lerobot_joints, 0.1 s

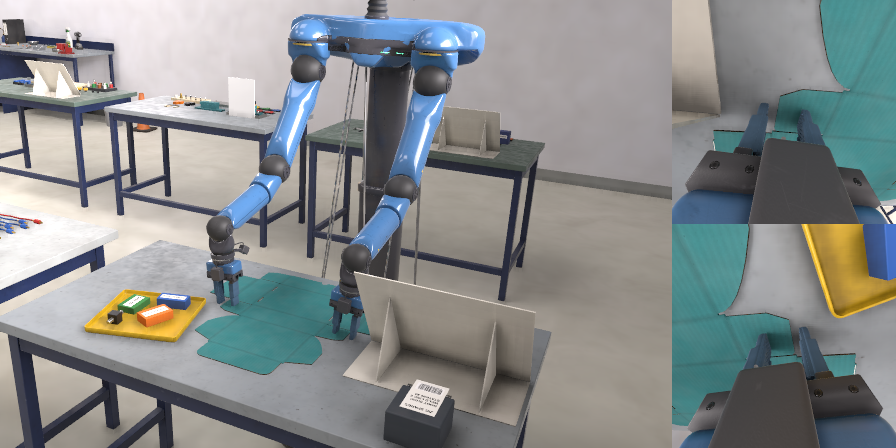R joints 0 30 47 6 -78 -2, 597 -196 15, 0 10 -100, 0 -100 -10, 40. L joints -1 30 48 6 -78 0, 595 187 15, 0 -10 -99, 0 -99 10, 41. Torso joints 830. Base. Camera 2029 812 894, -85 -39 -34, -43 90 4
{"right_j1.pos": 0.2, "right_j2.pos": 30.4, "right_j3.pos": 47.4, "right_j4.pos": 5.7, "right_j5.pos": -77.8, "right_j6.pos": -1.6, "right_grip.pos": 42, "left_j1.pos": -0.6, "left_j2.pos": 30.1, "left_j3.pos": 47.9, "left_j4.pos": 6.0, "left_j5.pos": -78.0, "left_j6.pos": -0.4, "left_grip.pos": 43, "t1.pos": 830.1, "forward.pos": 0.0, "left.pos": 0.0, "turn_left.pos": 0.0}

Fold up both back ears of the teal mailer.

{"right_j1.pos": -0.5, "right_j2.pos": 30.3, "right_j3.pos": 47.4, "right_j4.pos": 6.0, "right_j5.pos": -77.7, "right_j6.pos": -1.0, "right_grip.pos": 42, "left_j1.pos": -1.3, "left_j2.pos": 30.1, "left_j3.pos": 47.6, "left_j4.pos": 6.3, "left_j5.pos": -77.6, "left_j6.pos": 0.3, "left_grip.pos": 43, "t1.pos": 829.6, "forward.pos": 0.2, "left.pos": -0.1, "turn_left.pos": 0.0}
